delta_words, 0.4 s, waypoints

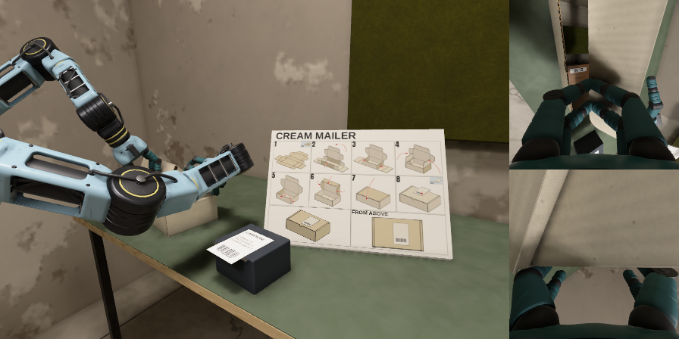R -181 259 880, -59 42 69, -66 -75 -11, 90, tips 19 -53 131, 19 54 131, -19 53 131, -19 -53 131. L -299 225 807, 40 85 34, 64 -52 56, 0, tips 18 2 129, 19 -7 131, -19 -7 131, -19 2 128. Base. Camera 374, -1 26 97, 100 4 0

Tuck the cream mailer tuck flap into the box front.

R left 6 down 3 near 5 tipaway 5 ccw 3 tipright 5 close 4t501502500i500497501m500500500r500500500 L left 4 down 25 near 3 tipaway 3 tipright 4t500479486i500537473m500537472r500471477 B500500500
